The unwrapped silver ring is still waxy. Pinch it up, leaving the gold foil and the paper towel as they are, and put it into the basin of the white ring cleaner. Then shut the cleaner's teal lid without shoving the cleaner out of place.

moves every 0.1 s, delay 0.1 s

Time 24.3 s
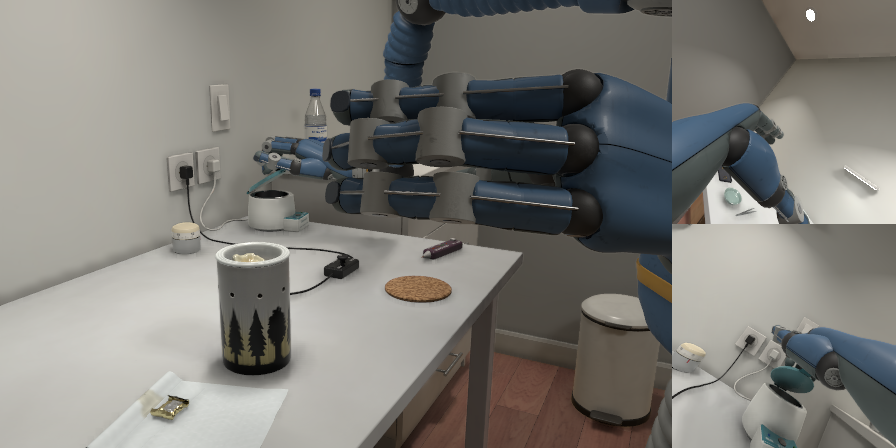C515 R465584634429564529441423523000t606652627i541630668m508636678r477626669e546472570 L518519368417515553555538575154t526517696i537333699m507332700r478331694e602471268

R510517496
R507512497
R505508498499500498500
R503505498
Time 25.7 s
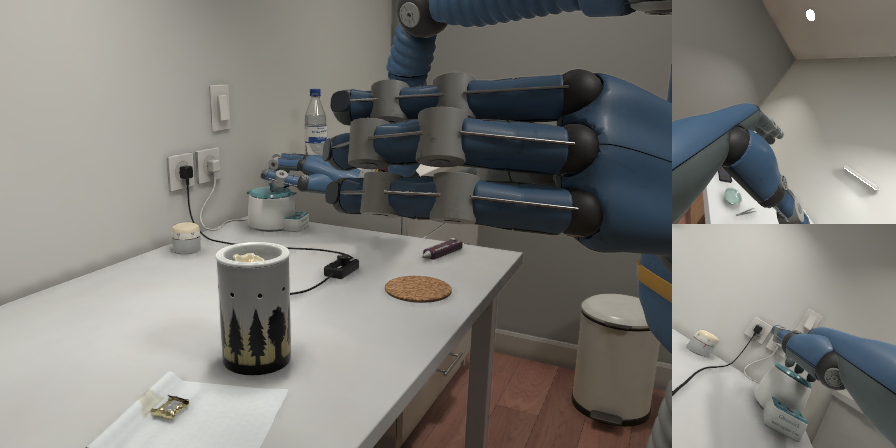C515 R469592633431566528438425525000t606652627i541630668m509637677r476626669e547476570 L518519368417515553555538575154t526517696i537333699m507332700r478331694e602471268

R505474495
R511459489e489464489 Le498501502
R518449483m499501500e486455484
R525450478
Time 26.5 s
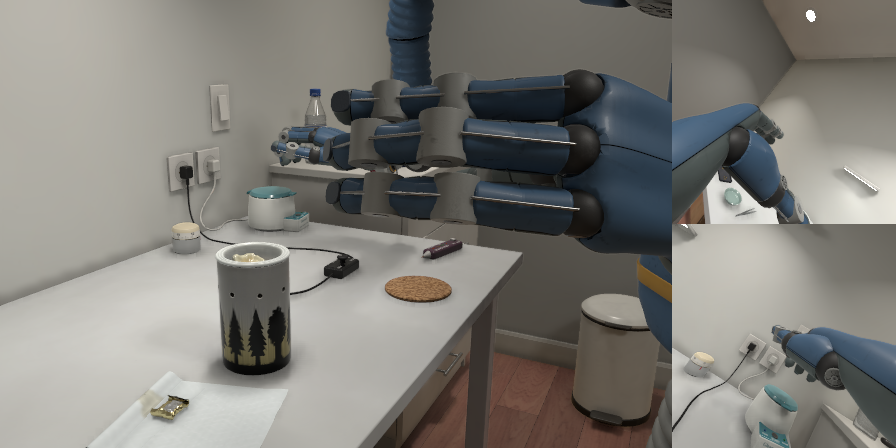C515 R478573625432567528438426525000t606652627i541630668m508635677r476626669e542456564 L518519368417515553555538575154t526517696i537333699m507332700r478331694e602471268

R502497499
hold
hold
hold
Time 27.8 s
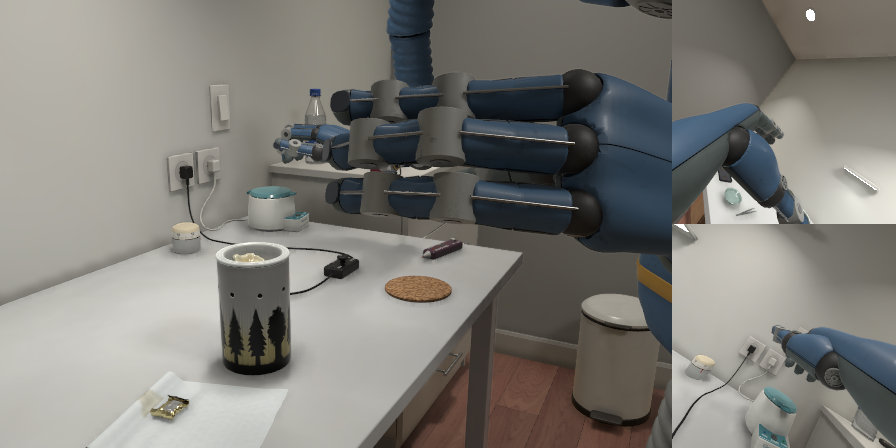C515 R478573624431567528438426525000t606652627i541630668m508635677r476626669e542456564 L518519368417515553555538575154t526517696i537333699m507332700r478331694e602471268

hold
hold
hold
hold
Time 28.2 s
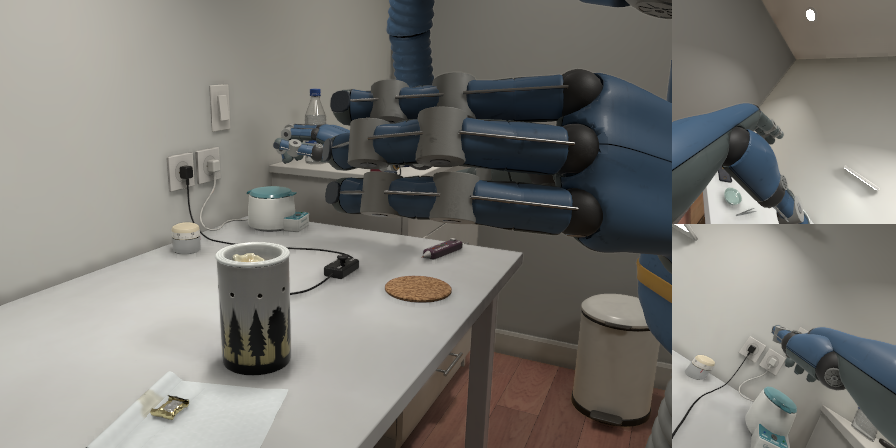C515 R478573624431567528438426525000t606652627i541630668m508635677r476626669e542456564 L518519368417515553555538575154t526517696i537333699m507332700r478331694e602471268

done
